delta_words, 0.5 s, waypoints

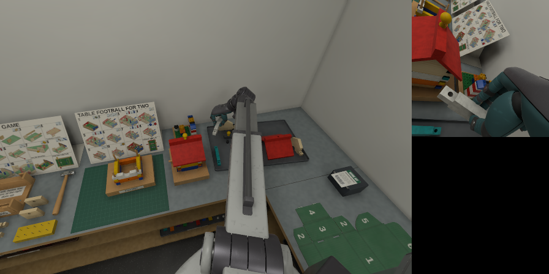R 63 693 761, -3 100 4, -94 -4 35, 13, tips 14 33 121, 24 61 123, 6 61 123, -8 29 64, -17 31 56. Base. Head -36 46. Camera 912, 0 72 69, 100 0 0

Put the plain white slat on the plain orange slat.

R left 193 up 8 near 44 tipaway 1 cw 20 tipleft 2 close 12t502518493i498490497m499491496r500500500l501500501 B500500500 E501500
